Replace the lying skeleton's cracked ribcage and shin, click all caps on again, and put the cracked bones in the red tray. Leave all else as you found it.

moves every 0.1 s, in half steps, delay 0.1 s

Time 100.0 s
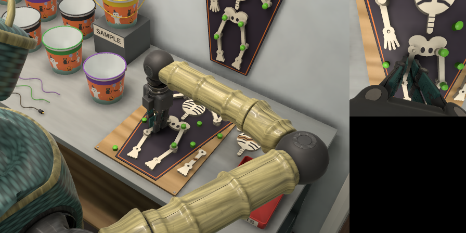C544 R502753502500600500566500425018e580684411

hold
hold
hold
R487482490
R471468481500502500500
R450470466
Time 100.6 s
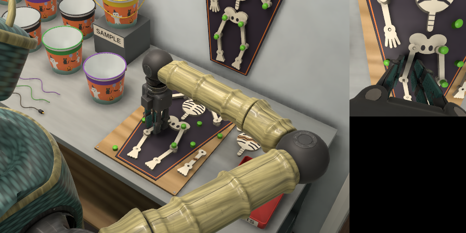C544 R500751501500600500566500425028e580684411

R432486455e492492512
R422500448e491504519
R421506444499502501500
R421508447
R427514449
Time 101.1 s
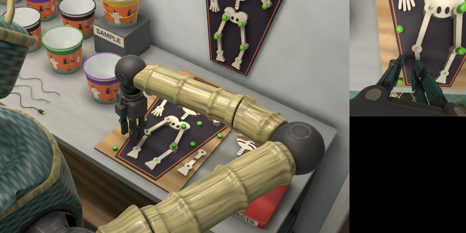C544 R481749487500600500565500424028e577681415

R447508463e484506523
R465504475
R483502489
R494500497
hold
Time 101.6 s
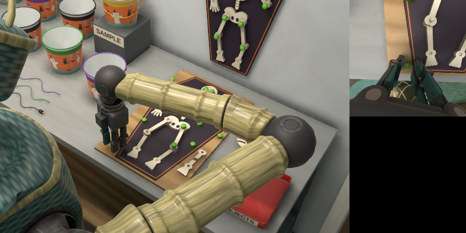C544 R470751480500600500565500424028e574681420

hold
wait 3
R500512500
R501522499500502500500
R500522500
R500516500
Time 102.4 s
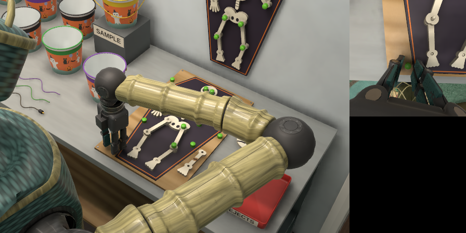C544 R470753480500600500565500424028e574683420

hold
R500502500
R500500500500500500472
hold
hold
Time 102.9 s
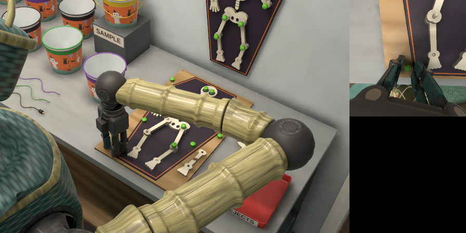C544 R470755480500600500564500423026e574684420

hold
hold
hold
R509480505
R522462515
